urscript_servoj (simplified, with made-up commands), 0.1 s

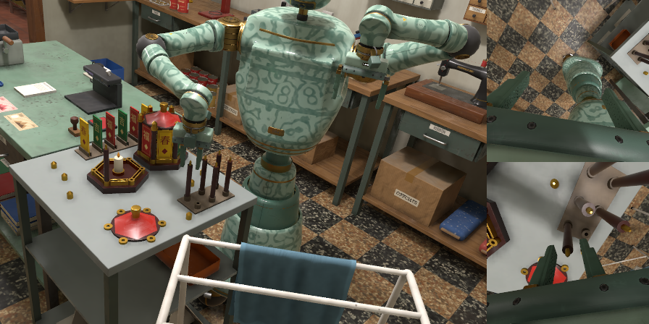R joints 90 38 -98 96 113 -95 78, 486 -183 139, 0 0 -100, -17 98 0, 36. L joints 147 54 -114 120 162 -114 99, 353 239 408, 0 0 -100, 0 -100 0, 110. Torso joints 371. Base. Camera 1612 238 852, -85 -20 -50, -30 95 13
right: servoj([1.5736, 0.6626, -1.7064, 1.6831, 1.9775, -1.6658, 1.3629])
right: rq_move(173)
left: servoj([2.5655, 0.9368, -1.9821, 2.0942, 2.8238, -1.9900, 1.7211])
left: rq_move(0)
set_torso([0.371])
set_base([0.000, 0.000, 0.0000])

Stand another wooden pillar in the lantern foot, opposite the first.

right: servoj([1.5398, 0.6563, -1.7081, 1.6672, 1.9374, -1.6367, 1.3474])
set_base([0.000, 0.000, -0.0003])
